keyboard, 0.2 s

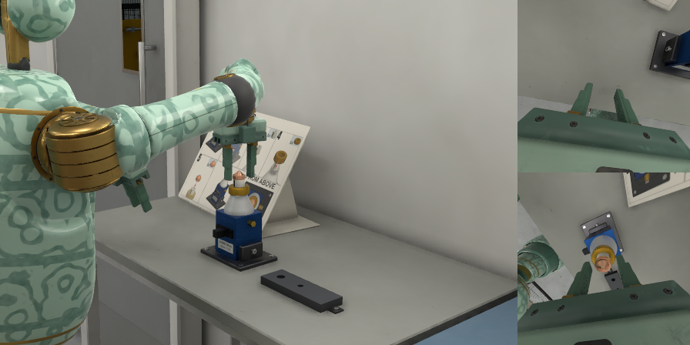R -38 428 1615, 0 100 0, 87 0 50, 45. L -270 522 1684, 28 93 24, 64 0 -77, 40. Base. Camera 626, 0 25 97, 100 -1 0

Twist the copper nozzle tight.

-
